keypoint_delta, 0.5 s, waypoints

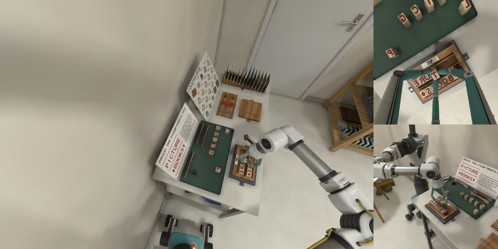R 325 867 327, -7 99 10, 98 5 17, 24, tips 0 -20 199, 13 7 198, -18 10 199. Camera 937, 0 84 54, 100 1 0

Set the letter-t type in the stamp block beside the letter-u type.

R498509498517501499487499495t500503499i500500500m503495499
